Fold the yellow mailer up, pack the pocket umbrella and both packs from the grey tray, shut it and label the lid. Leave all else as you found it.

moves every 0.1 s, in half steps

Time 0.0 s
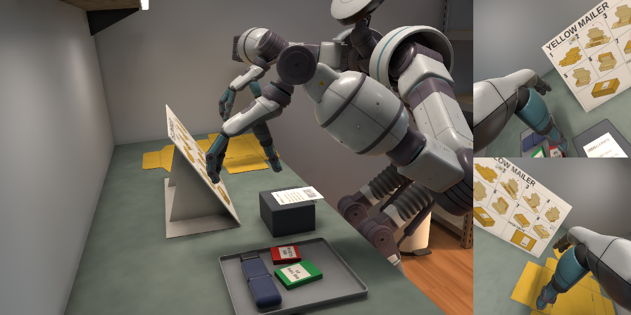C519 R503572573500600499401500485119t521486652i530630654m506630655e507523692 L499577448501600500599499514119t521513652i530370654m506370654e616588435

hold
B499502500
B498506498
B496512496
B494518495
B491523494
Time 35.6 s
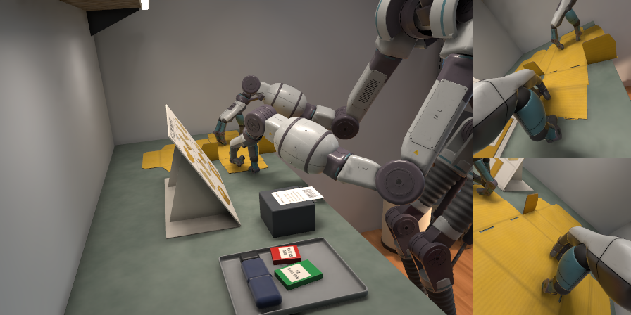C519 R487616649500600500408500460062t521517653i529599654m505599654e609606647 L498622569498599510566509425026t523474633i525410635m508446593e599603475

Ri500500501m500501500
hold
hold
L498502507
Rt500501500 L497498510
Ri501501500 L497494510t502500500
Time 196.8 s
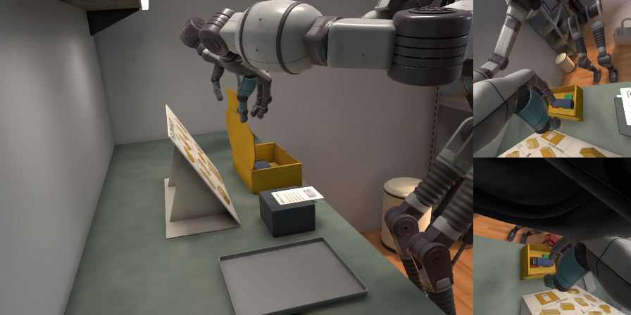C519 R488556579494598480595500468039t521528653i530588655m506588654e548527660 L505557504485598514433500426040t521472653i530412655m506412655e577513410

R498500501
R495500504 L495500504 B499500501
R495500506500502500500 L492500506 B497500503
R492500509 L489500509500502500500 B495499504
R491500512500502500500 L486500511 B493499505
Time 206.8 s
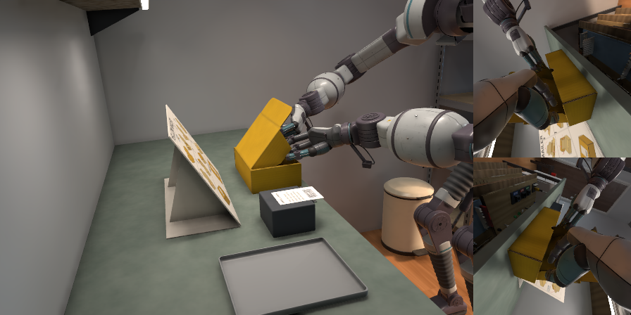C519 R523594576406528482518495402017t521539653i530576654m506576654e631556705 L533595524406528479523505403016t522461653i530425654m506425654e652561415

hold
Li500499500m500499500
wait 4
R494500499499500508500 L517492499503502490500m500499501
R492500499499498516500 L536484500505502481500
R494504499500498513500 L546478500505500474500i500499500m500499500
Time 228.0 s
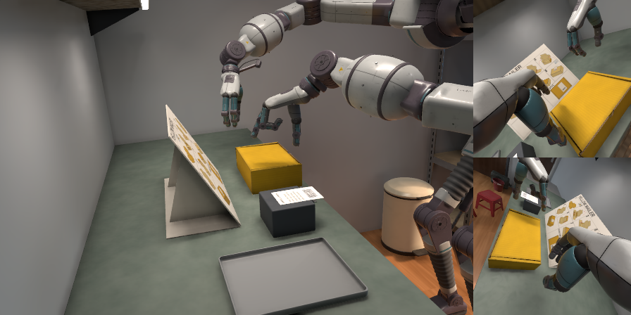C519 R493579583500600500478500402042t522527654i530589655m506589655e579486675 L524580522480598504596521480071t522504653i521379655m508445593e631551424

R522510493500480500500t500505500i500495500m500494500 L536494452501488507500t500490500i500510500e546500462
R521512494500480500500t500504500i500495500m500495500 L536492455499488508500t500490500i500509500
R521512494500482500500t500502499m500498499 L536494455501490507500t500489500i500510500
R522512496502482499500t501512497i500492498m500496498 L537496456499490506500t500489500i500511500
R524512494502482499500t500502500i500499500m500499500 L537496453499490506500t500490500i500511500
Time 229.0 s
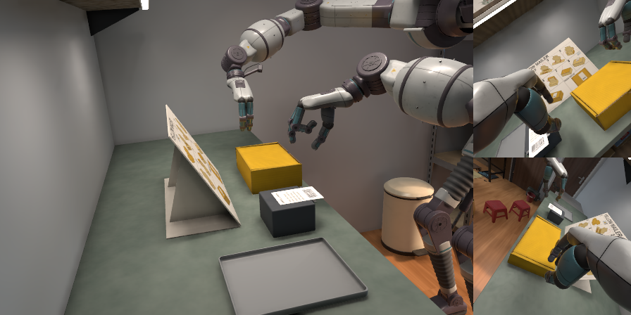C519 R503584581499600500509500400024t522536653i530580655m506581654e578491675 L542578498466594499594534498025t522474653i523411655m508445593e656551407

L537500453501490507500t500497500i500505500
L536502455501490507500t500501500i500501500
L536502455501488507500t500493498i501508498m500500499e553488477
L534504453499488506500t500499500i500501500m500501500
L536504455498488507500t500497500i500503500
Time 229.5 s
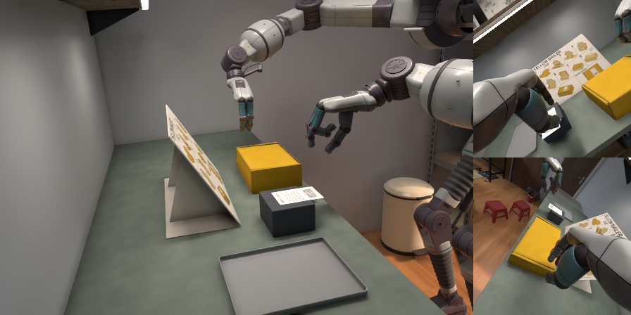C519 R503584581500600500509500400025t521536653i530581655m506581654e577491675 L551578487461592496592539507014t522467653i523418654m508446592e670549401

R500502500 L536506455499490508500t501492498i501508498m500500497
L536506455501490507500t500500501i500499500m500499500
R500500500500498500500 L534506453501490507500t499502501
L529504462501488507500t499505501m500500502
L523506474499490506500e528494491
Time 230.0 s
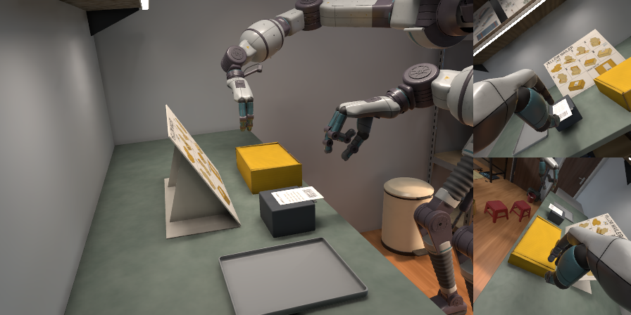C519 R503584581500600500510500400025t521536653i530581655m506581654e577491674 L559579476456589493588545515015t521467654i523417654m508445592e684547396

L510504487498492504500e511496494
Le502500499
hold
hold
hold
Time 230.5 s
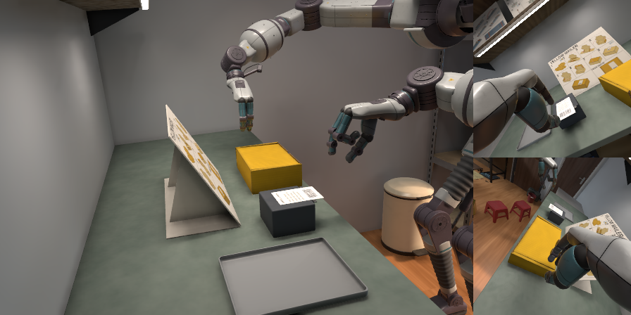C519 R503584581500600500510500400025t521536653i530581655m506581654e577491674 L560579474454588490586547518017t521468653i523416654m509446593e685546396

L495520496497500512500
L489542493495500526500
L487558493493500533500
L487556493494500535500
L484556495494500535500e523552523
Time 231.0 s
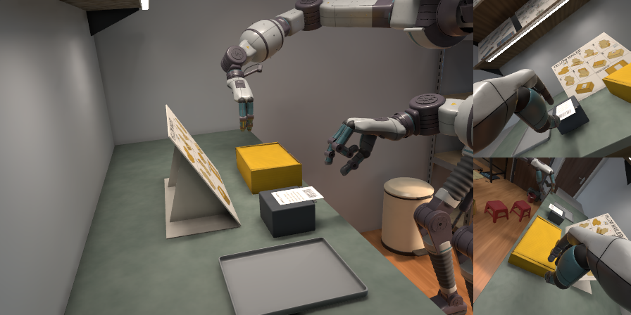C519 R503584581500600500510500400025t521536653i530581655m506581654e577491674 L557588472438577487576563516017t521468653i523416654m509446593e691555399

L482556493491500535500e518552527
L479556493491498535500e512556531
L479554493491498535500
L481546495493500536500
L482536496493500533500
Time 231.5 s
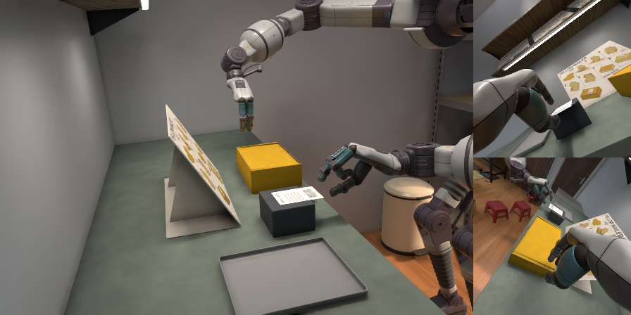C519 R503584581500600500510500400025t521536653i530581655m506581654e577491674 L552599470419555482554583512017t521468653i523416654m509446593e694568406

L476520496496500521500
L467508493
R500500500 L460500491
L463500491e474504505
L475496494
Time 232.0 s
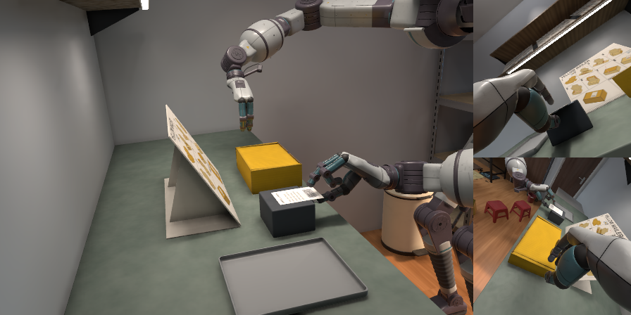C519 R503584581500600500510500400025t521536653i530581655m506581654e577491674 L544602469414547481546588510017t521468653i523416654m509446593e690573410

L492494496
L500496500
hold
L500500500
Lt500496500i500502500
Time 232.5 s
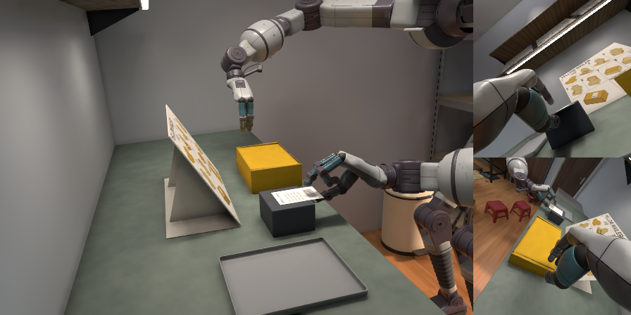C519 R503584581500600500510500400025t521536653i530581655m506581654e577491674 L542601468414547481546588510017t521468653i523416654m509446593e689573410

Lt500494500i500504500
hold
Lt500495500i500504500
Lt500496500i500504500
Lt500496500i500504500
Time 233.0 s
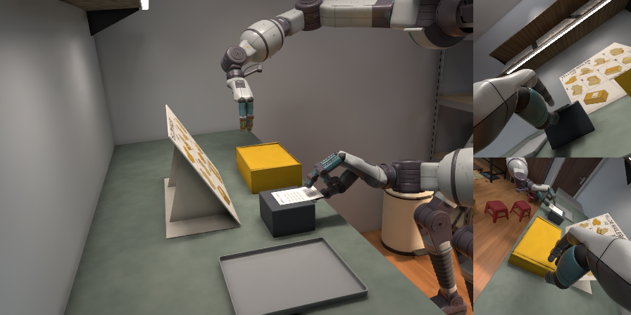C519 R503584581500600500510500400025t521536653i530581655m506581654e577491674 L542601468414547481546588510006t521460653i523422655m509446593e689573410

Lt500496500i500504500
Lt500496500i501504500
Lt500496500i501504500
Lt500496500i501504500
Lt500496500i500504500
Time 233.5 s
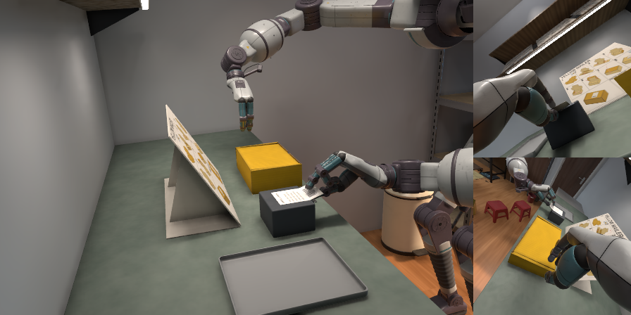C519 R503584581500600500510500400025t521536653i530581655m506581654e577491674 L542601468414547481546588510000t522454653i525428655m509446593e689573410

Lt500496500i500504500
Lt500495500i500504500
Li501504500
Lt500495498i501505498
Lt502483493i503517493m500500497
Lt503471486i505528486m500501496
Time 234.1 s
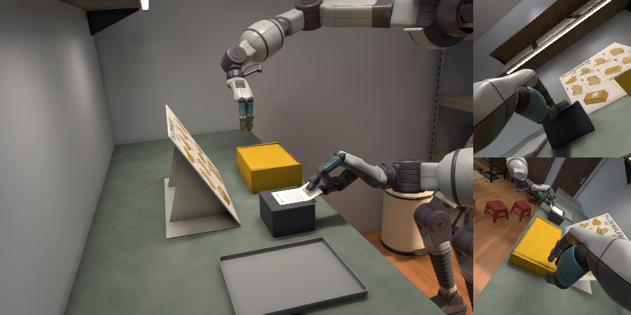C519 R503584581500600500510500400025t521536653i530581655m506581654e577491674 L542601468414547481546588510000t522449653i525433654m509446592e689573410

Lt504468485i506531484m500500496
Lt504470486i506531484m500500496
Lm500500496
L501492502m500500496
L501486502m500500496
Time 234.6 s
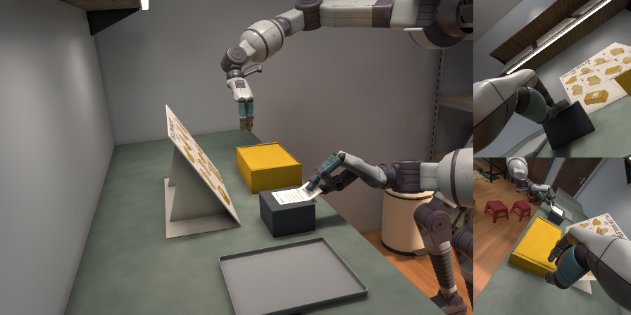C519 R503584581500600500510500400025t521536653i530581655m506581654e577491674 L542601468414547481546588510000t522447652i525433654m509446585e689573410

L503480500
L502474503m500500496
L497444512e490484490
L491416527e477484493
L483410553500500503500m500499498e461500508
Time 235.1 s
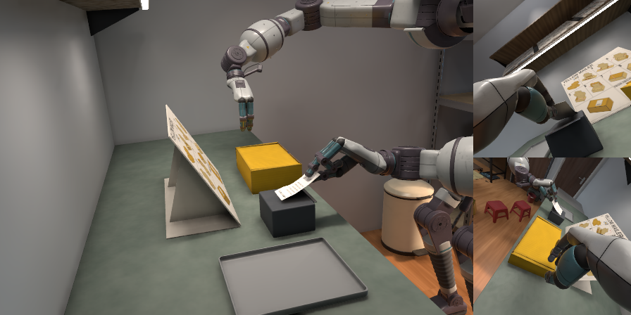C519 R503584581500600500510500400025t521536653i530581655m506581654e577491674 L542589470414547481546588510000t521447652i525434654m509446580e687570408

L477426578504500505500e446524529
L471452596505500506500e435544550
L467468604503500508500e431554564
L465486608503500508500e431560574
L465494608505500509500e431560581
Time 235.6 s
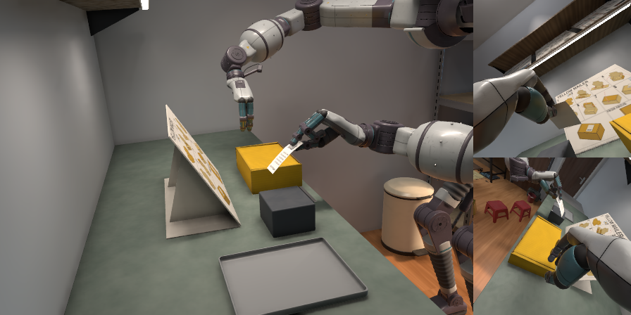C519 R503584581500600500510500400025t521536653i530581655m506581654e577491674 L535577491412544482542590512000t521447652i525434654m509445579e672580421

L466502610505500509500e436556587
L467506611505500509500e439550591
L467506611505500509500e440544592
L466510610505500509500e442542595
L465510611505502509500e445536596
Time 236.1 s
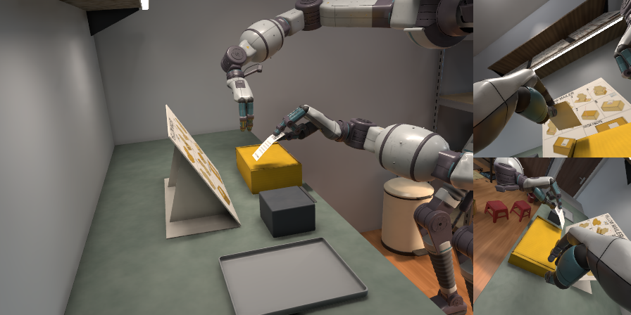C519 R503584581500600500510500400025t521536653i530581655m506581654e577491674 L526578522409537483534592517000t521447652i525434654m509445579e656593443

L466512610505502506500e446530597
L466516610505500506500e450524599
L468518606503500508500e455520598
L475516588505500509500e465514583
L483520563505500506500e477510561
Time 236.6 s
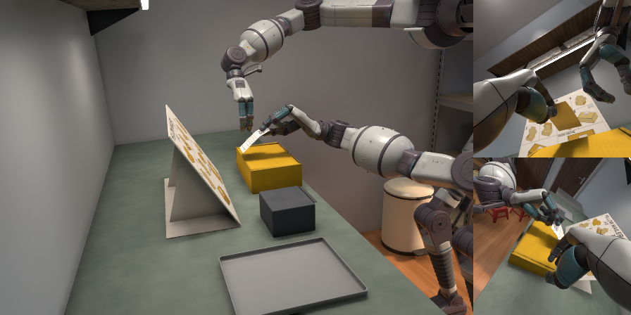C519 R503584581500600500510500400025t521536653i530581655m506581654e577491674 L517581548406531485528594520000t521447652i525434654m509445579e644599468

L496530534504500505500
L510540513501502502500
L520542502
L521532501
L516526505500500497500
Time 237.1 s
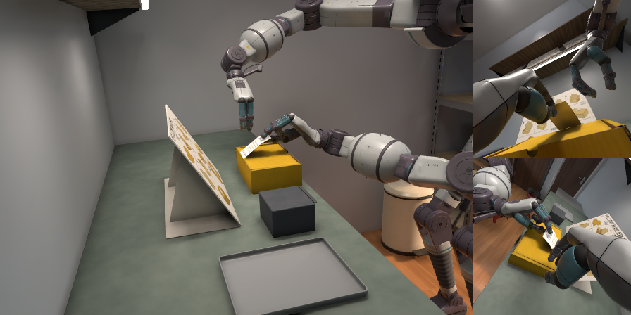C519 R503584581500600500510500400025t521536653i530581655m506581654e577491674 L519589553405529486526594521000t521447652i525434654m509445579e646601472

L512522503
L506512501500500497500
L502504499
Lt506471486m500499500
hold
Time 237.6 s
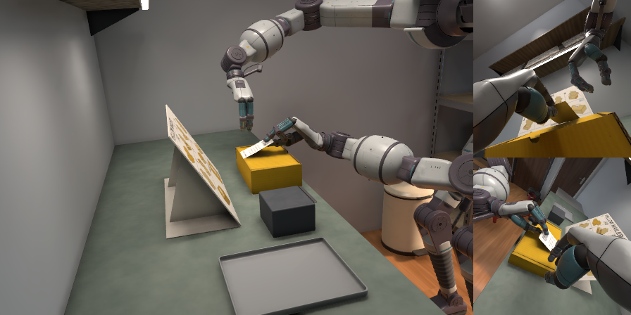C519 R503584581500600500510500400025t521536653i530581655m506581654e577491674 L521592553406531486528594521000t521447652i525434654m509444578e648602472

hold
R506500462 L508500501500494500500
R512502425500498500500 L515500503500490500500
R517506398500496500500 L512500503500492500500e501506514
R515510402500496500500 L503500498500496500500e496500505
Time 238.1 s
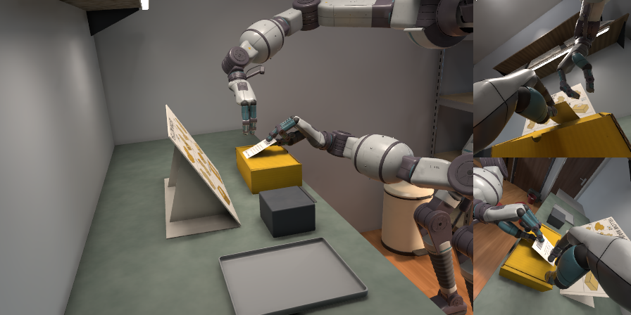C519 R506585567500600500511500401025t521536653i530581655m506581654e573491668 L523592553407531481526594523000t521447652i525434654m509444579e648604475

R515520405497496500500 Le497498500
R514530413
R511540439497498500500 L501500502
R506540465498496501500
R501538489
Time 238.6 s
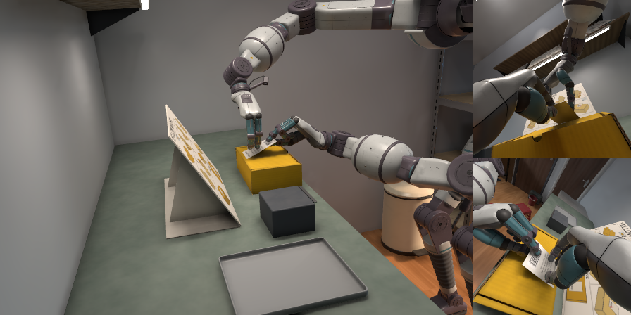C519 R508592551501600499514499401025t521536653i530581655m506581654e567494656 L523592553407531481527594523000t521447652i525434654m509444579e648603475

R500534497
R500532500
R500528500
R500518500
R500514500
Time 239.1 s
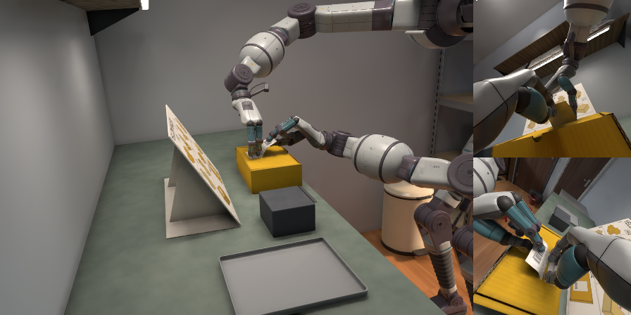C519 R508598550500600499514499401025t522536653i530581655m506581654e566498655 L523592553407531481527594523000t522447652i525434654m509444579e648603475

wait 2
Rt499499501 Lt503485494i503516493
Rm500499500 Lt500501500i500501500
Li500499500
hold
Lt500500499i500499500
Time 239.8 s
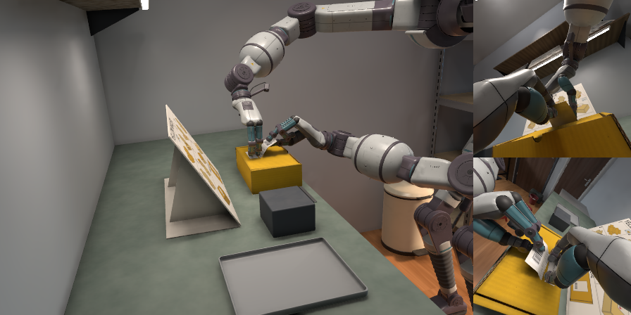C519 R508598550500600499514499401025t522536653i530581655m506580654e566498655 L523592553407531481526594523000t521449652i525432655m509444579e648603475

Lt500501500
Lt500505500i499495500m500500501
Lt500512501i498490500m500499504
Lt500518501i498488500m500502508
Rt499499500 Lt501517500i499492500m500502510
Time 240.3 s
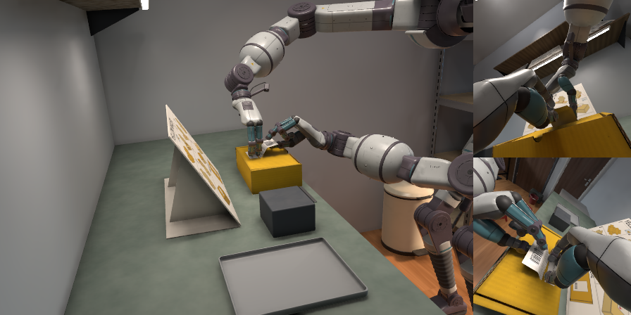C519 R508598550500600499514499401025t522536653i530581655m506580654e566497655 L523592553407531481526594523006t520460653i524423654m509444583e648603475

Lt502513500
Rm500501500 Lm500500503
R500516503 L497500500m500500503
R498520501 L497494500499500506500t502500500
L497492500499500508500t502498501m500500503
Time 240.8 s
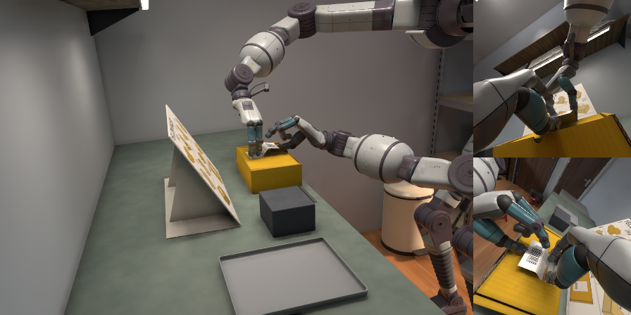C519 R508598550500600499514499401025t521535653i530581655m506581654e566498655 L523591553406530481525594522019t521472653i523419654m509446591e648603474

R498522501 L497492500498500507500t502496501
L494494499499500506500t502496501
L494494499499500506500t502496500
L496496498t501496500
L496496498500500503500t501497500
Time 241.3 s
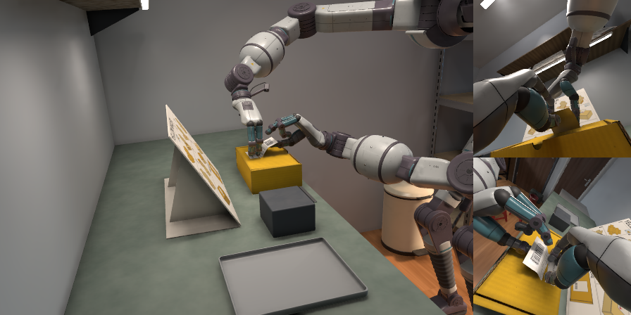C519 R508598550500600499514499401025t521535653i530580655m506581654e566498655 L523589553405524481520596521014t523467653i523419654m509446593e647603474

L496496498500498503500t500497500
L496498498498498504500t499498500
L496498498500500503500
Ri499500500 L496498498500500503500t498497499
Rm500499500 L497496500500500503500
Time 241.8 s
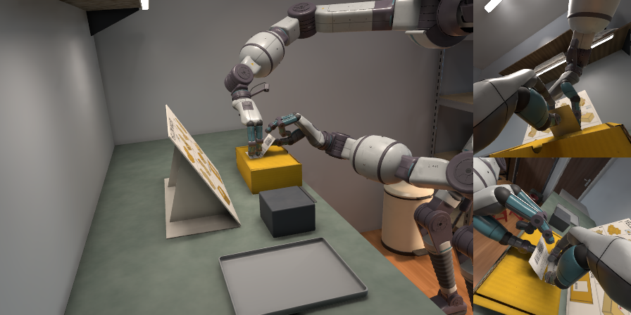C519 R508598550500600499514499401025t521535653i530580655m506581654e566498655 L523587553404522481517596521013t523466654i523419654m509446593e647602474

hold
L499500498t498496499
Lt498495499
Rt499499501
Rm500500501 Lt497495499
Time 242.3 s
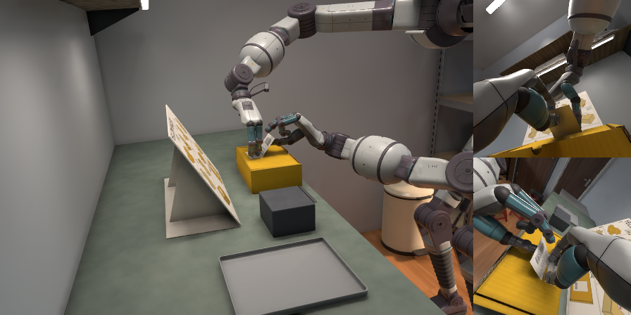C519 R508598550500600499514499401024t521536653i529580654m506580654e566498655 L523587553404521481516596521013t522466654i523419654m509446593e647602474

Ri500501500 L500500500
Rm500501500 L500496500
Ri501500500 L500494500
R500522503 L502494499
L502494499t498494498
